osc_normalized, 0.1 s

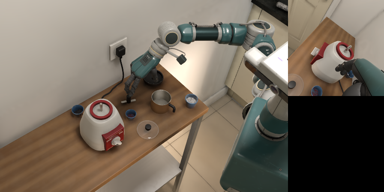R 482 -216 1045, -1 1 -100, 49 87 0, 96, tips 15 -12 123, 24 105 124, 6 106 125, -10 40 66, -21 39 60. Base. Camera 151 585 2074, 23 -58 -78, -89 -45 6

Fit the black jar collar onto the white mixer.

[0.028, -0.157, -0.072, -0.006, 0.002, 0.048, -1.00, 0.000, 0.000, 0.000, 0.000, 0.000, 0.000, 0.000, 0.000, 0.000, 0.000, 0.000, 0.000, 0.000, 0.000, 0.000, 0.000, 0.000, 0.000]
